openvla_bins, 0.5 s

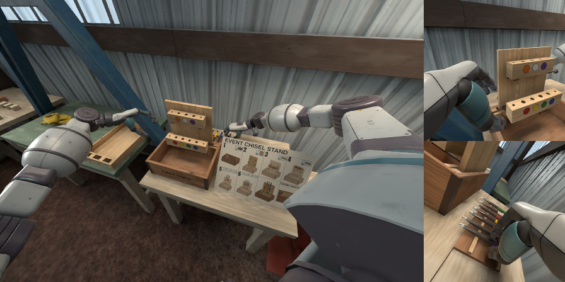R 132 -18 1020, -24 63 74, -92 -40 4, 18, tips 21 39 153, 30 77 155, 6 77 154. L -337 -74 763, 63 52 57, -37 85 -37, 69, tips 21 -13 153, 30 -102 154, 6 -103 154. Base. Head -32 44. Camera 735, 0 -72 -69

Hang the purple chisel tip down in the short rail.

133 130 127 128 128 128 38 128 128 128 128 128 128 128 128 128 128 128 128 128 128 128 148 128 128 128 128 128 128 128 128 128 128 128 128 128 128
